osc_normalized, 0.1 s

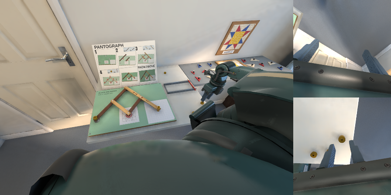R 224 -580 56, 0 0 -100, -14 -99 0, 36. L 415 379 329, 0 0 -100, 0 100 0, 110. Base. Head -35 49. Camera 93 -44 533, 54 -37 -75, -57 -82 0

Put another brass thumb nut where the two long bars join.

[-0.001, -0.005, -0.007, 0.000, 0.000, 0.000, 0.35, 0.000, 0.000, 0.000, 0.000, 0.000, 0.000, -1.00, 0.000, 0.000, 0.000, 0.000, 0.000]
